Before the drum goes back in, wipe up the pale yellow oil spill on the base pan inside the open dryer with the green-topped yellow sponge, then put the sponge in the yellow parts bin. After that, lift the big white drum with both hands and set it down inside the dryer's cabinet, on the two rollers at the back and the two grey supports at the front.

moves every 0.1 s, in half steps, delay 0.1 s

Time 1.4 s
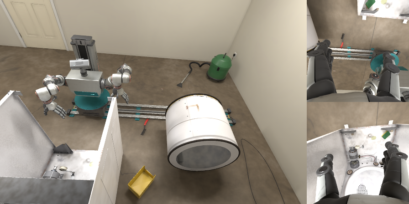C546 R322765455500600500600500498126t500425645i523574647m500574647r477574647e291741528 L447751491500600500400500502126t500576645i523426647m500426647r477426647e453725568

hold
R498504498498496500500t500506500i500494500m500494500r500494500
R495510495494490501500t500511500i500489500m500489500r500489500
R491518496490482500500t500511500i500489500m500489500r500489500
R489524498487478499500t500509499i500490499m500490499r500490499
R485530499487476499500t500507499i500491499m500491499r500491499
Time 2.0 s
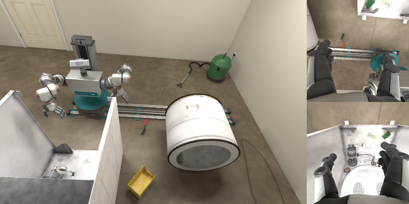C546 R320769454500600493599501511107t500436645i523561647m500561647r477561647e280735530 L447751491500600500400500502126t500576645i523426647m500426647r477426647e453725568

R484536502485476497500t500506500i500496500m500496500r500496500e431472520
R484538504483474496500t500501500e426472525
R482538504481472496500t500507502i500494501m500494501r500494501
R480544504478472495500t500499500i500498500m500498500r500498500
R481548506475472491500t500503500i500501500m500501500r500501500
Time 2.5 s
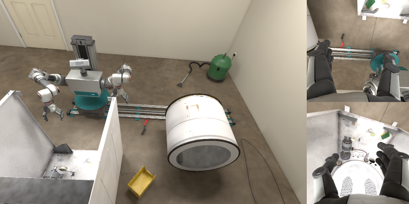C546 R316781455506597477594502535093t500442646i523553647m500553647r477553647e259729535 L447751491500600500400500502126t500576645i523426647m500426647r477426647e453725568

R482550510473470490500t500515500i500494500m500494500r500494500e414496528
R482554510473468490500t500502499i500501500m500501500r500501500e416502527
R482556512472470486500t500507500i500496500m500496500r500496500e415510523
R483558514472470484500t500495499i500503500m500503500r500503500e415518521
R485558516474470483500e410538512
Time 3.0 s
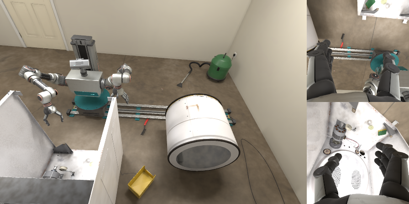C546 R312794457524587458582505557086t500449646i523552647m500552647r477552647e240730541 L447751491500600500400500502126t500576645i523426647m500426647r477426647e453725568

R487556515476470483500e403564499
R487552515478474482500e405580495
R489546515482476482500e415584495
R491542514484478483500e425586496
R491538514484482485500e437580502
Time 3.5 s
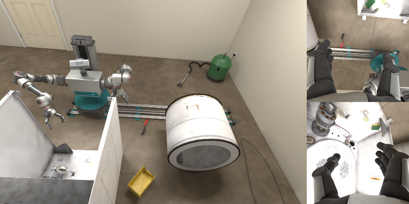C546 R309808461549572450565507575092t500444645i523554647m500554647r477554647e215747541 L447750491500600500400500502126t500576645i523426647m500426647r477426647e453725568

R489538517486484485500
R492536518487484487500
R492538520485486487500
R493538524484486485500
R491538525484488485500
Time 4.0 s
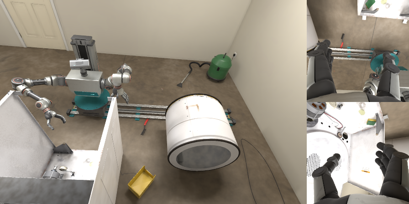C546 R307818466565557450555511583092t500444645i523554647m500554647r477554647e201768543 L447751491500600500400500502126t500576645i523426647m500426647r477426647e453725568

R490540527482490486500
R491540531483490487500
R489538533483490487500
R489536533483490487500
R488536536483492489500
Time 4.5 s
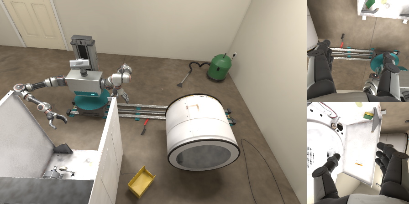C546 R304829476577538449548519586092t500444645i523554647m500554647r477554647e189797552 L447751491500600500400500502126t500576645i523426647m500426647r477426647e453725568

R488534538484492491500
R488532538484492493500
R486530536485492495500
R486530536487492495500
R486530538487492495500
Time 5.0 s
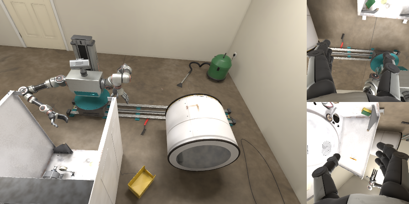C546 R301837486582526449543529585092t500444645i523554647m500554647r477554647e184815565 L447751491500600500400500502126t500576645i523426647m500426647r477426647e453725568

R484528536487490497500
R483526535489490496500
R486522530491492496500
R490516521494494499500
hold
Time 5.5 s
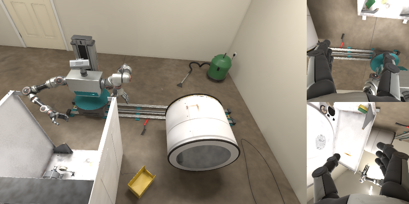C546 R297843495586520454537537585092t500444645i523554647m500554647r477554647e183824577 L447750491500600500400500502126t500576645i523426647m500426647r477426647e453725568

R498502502
hold
hold
B500503505
B500509518
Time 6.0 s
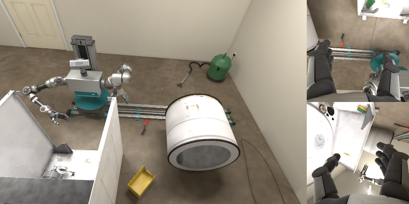C546 R297844495587520454537537585092t500444645i523554647m500554647r477554647e183824576 L448750492500600500400500501126t500576645i523426647m500426647r477426647e453725569

B500517534
B500525549
B502531559
B504533564
B504532564
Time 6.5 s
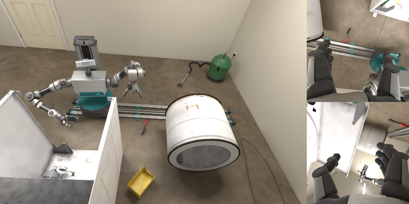C546 R335844490594520472520537591092t500444645i523554647m500554647r477554647e208824548 L484751515500600500402500482126t500576645i523426647m500426647r477426647e474725592

R500498500 B505529558
B506523548
B505516534
B503508517
B501504509
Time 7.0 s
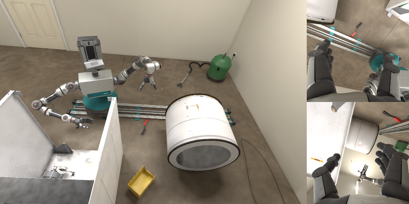C546 R368843489597520487505537593092t500444645i523554647m500554647r477554647e232823526 L510751538500600500406500466126t500576645i523426647m500426647r477426647e488725612

B502508517
B506516534
B510524549
B513528560
B514530565
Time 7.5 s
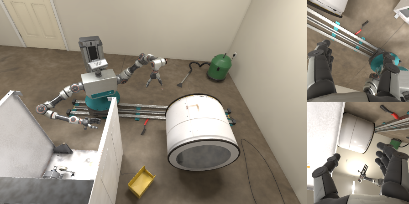C546 R396843491598520501491537593092t500444645i523554647m500554647r477554647e257824508 L530751560500600500412500453126t500576645i523426647m500426647r477426647e498725630

B515529564
B516525558
B514520547
B510514533
B505506516
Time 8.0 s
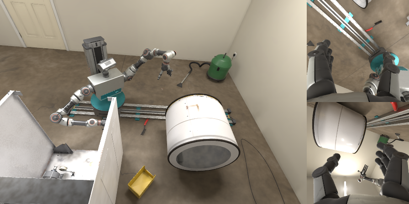C546 R434843498596520520474537589092t500444645i523554647m500554647r477554647e291824489 L552751591500600500422500437126t500576645i523426647m500426647r477426647e506725652

hold
hold
hold
hold
hold
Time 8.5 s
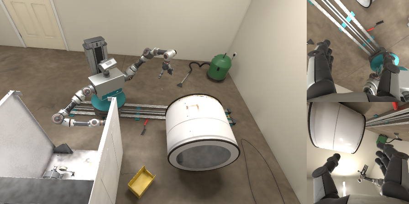C546 R436843499596520521473537589092t500444645i523554647m500554647r477554647e296823486 L553751594500600500423500436126t500576645i523426647m500426647r477426647e507725656

R484504491496496501500
R463510480494492499500
R440514470488490501500
R422516462482488504500
R402512458478488513500
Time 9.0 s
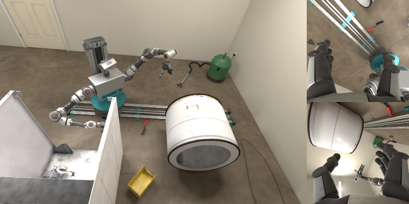C546 R424846493594523526466544583092t500444645i523554647m500554647r477554647e288814490 L553751594500600500423500436126t500576645i523426647m500426647r477426647e507725656

R392508457472492521500
R394504458469496527500
R402504458469500534500
R419508459469500536500
R434510462469498536500
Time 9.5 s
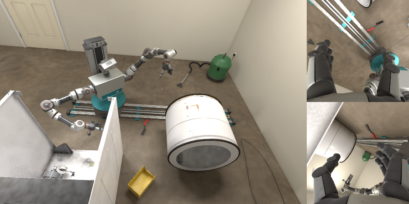C546 R396849481582554518450554567092t500444645i523554647m500554647r477554647e275789501 L553751594500600500423500436126t500576645i523426647m500426647r477426647e507725656

R448512460471498535500
R456514459475496534500
R462520457477496534500
R468522456475496534500
R472524457476496532500
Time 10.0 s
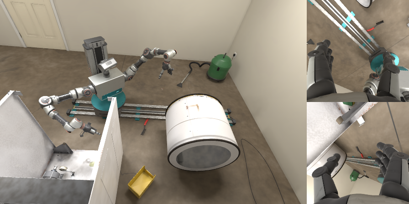C546 R385853470562578505432551553092t500444645i523554647m500554647r477554647e276783501 L553751594500600500423500436126t500576645i523426647m500426647r477426647e507725656

R474528457478496532500
R476530456478496530500
R480532457478498528500
R483534459477500526500
R485536460479500525500
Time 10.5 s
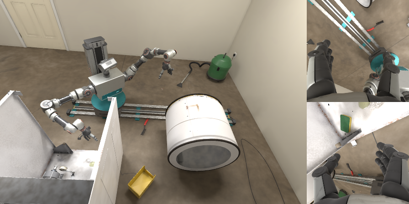C546 R377863456537592486417539540092t500444645i523554647m500554647r477554647e280794495 L553751594500600500423500436126t500576645i523426647m500426647r477426647e507725656

R493540459481502523500
R502546454482506522500
R519552447485508524500e555608469
R540556440489512523500
R564560438495520524500
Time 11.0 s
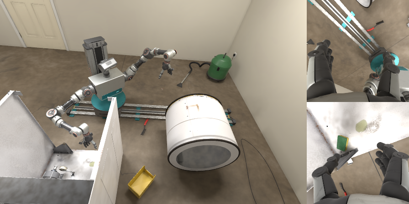C546 R377874443517594472413528540092t500444645i523554647m500554647r477554647e288814490 L553750594500600500423500436126t500576645i523426647m500426647r477426647e507725655

R583560440503524522500
R599554447508524517500
R603548458510524510500
R600544471512522506500
R593538483511520504500
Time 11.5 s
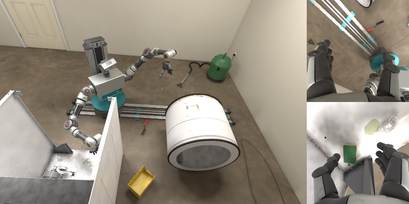C546 R403891428495598479423510563092t500444645i523554647m500554647r477554647e331840479 L553751594500600500423500436126t500576645i523426647m500426647r477426647e507725655

R572526492509514502500
R549516497504508501500
R526508498
R510502500500500500500
hold
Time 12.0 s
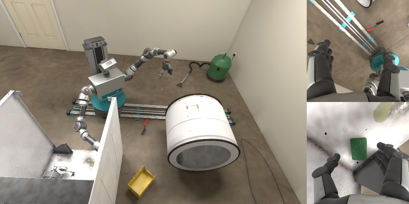C546 R414895426492598484428506569092t500444645i523554647m500554647r477554647e346841478 L553751594500600500423500436126t500576645i523426647m500426647r477426647e507725655

hold
R502518502t500505500i500499500m500499500r500499500
R504538501i500496500m500496500r500496500
R504552501500500498500t500504500
R506558501i500496500m500496500r500496500
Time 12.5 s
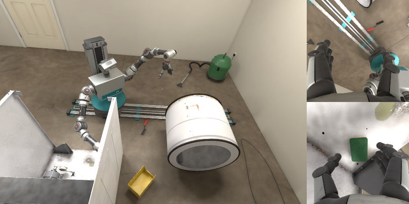C546 R414902427493598484428506569086t500448645i523552647m500552647r477552647e347843479 L553751594500600500423500436126t500576645i523426647m500426647r477426647e507725656

R504562501500502498500t500506500
R504558501t500499500i500499500m500499500r500499500
R505550503t500505500i500497500m500497500r500497500
R504540501t500517499i500490500m500490500r500490500
R502522500t500503500i500498500m500498500r500498500
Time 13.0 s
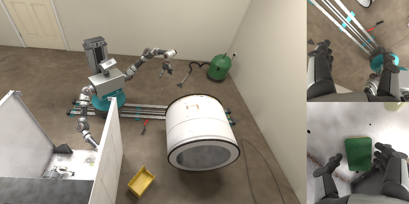C546 R416916427493599484429506570079t500451645i523548647m500549647r477549647e350847481 L553751594500600500423500436126t500576645i523426647m500426647r477426647e507725656

Rt500495500i500503500m500503500r500503500
hold
hold
Rt500502500i500498500m500498500r500498500
Rt500509500i500491500m500491500r500491500
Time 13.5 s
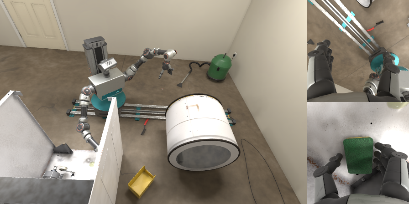C546 R416918427493598484429507570081t500451645i523549647m500549647r477549647e351848482 L553751594500600500423500436126t500576645i523426647m500426647r477426647e507725656

Rt500512500i500489500m500489500r500489500
Ri500489500m500489500r500489500
Ri500489500m500489500r500489500
Ri500495500m500495500r500495500
Rt500504499i500495499m500495499r500495499
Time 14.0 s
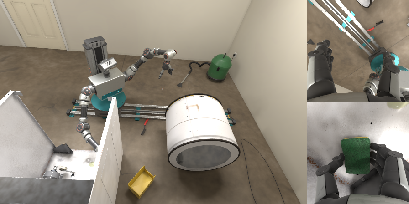C546 R416918427493598484429507570058t500459646i523535647m500535647r477535647e351848482 L553751594500600500423500436126t500576645i523426647m500426647r477426647e507725656

Ri500496499m500496499r500496499
Rt500505500
Rt500506499
Rt500520496i500490498m500490498r500490498
Rt500533490i500483496m500483496r500483496
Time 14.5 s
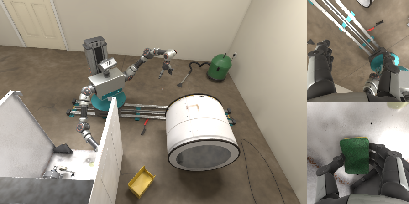C546 R416918427493598484429507570051t500464645i523532646m500532646r477532646e351848482 L553751594500600500423500436126t500576645i523426647m500426647r477426647e507725656

R500498500t500536487i500480495m500480495r500480495
R495486497t500528490i500483496m500483496r500483496
R486476491500496500500t500516495i500487498m500487498r500487498
R465482481500488500500t500507499i500492500m500491500r500492500
R446494471500484500500t500502501i500495500m500495500r500496500
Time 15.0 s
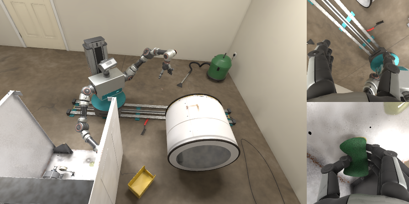C546 R413915425494598483427507568023t500481641i523521645m500522645r477521645e349847481 L553751594500600500423500436126t500576645i523426647m500426647r477426647e507725656

R439500465500482500500t500501501i500496500m500496500r500497500
R434500462500480500500t500501501i500496500e457494499
R432502462500478500500t500502500i500497500m500497500r500497500e457494501
R434504463500480500500t500503499e461492501
R442506470500484500500t500504499i500497499m500497499r500497500
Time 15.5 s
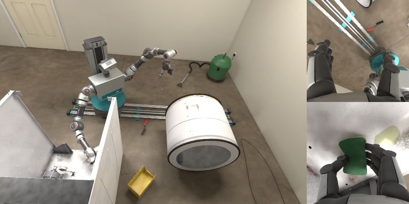C546 R394915414497598483414507551035t500471645i523523647m500523647r477523647e335844480 L553751594500600500423500436126t500576645i523426647m500426647r477426647e507725656

R450514480500486500500t500504499m500497499r500497499
R461522492i500497499r500497499
R473526506
R465518518i500497499
R452508525500500500500t500506499
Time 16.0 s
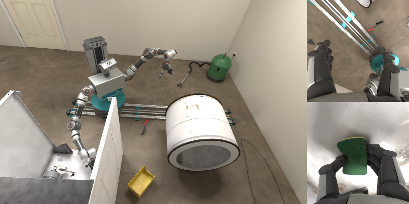C546 R383919413499598482411507546038t500467646i523524647m500524647r477523647e327844482 L553751594500600500423500436126t500576645i523426647m500426647r477426647e507725656

R445508531r500498500
R445508531
R445506529
R447506528
R454506525
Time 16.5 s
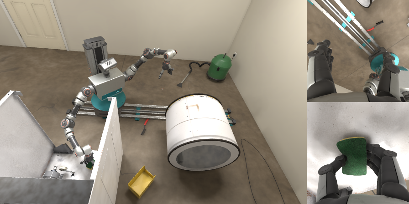C546 R369919421499598482411508546039t500467646i523524647m500524647r477522646e310841487 L553751594500600500423500436126t500576645i523426647m500426647r477426647e507725656

R464506520
R478506513
hold
R510506498
R524506488
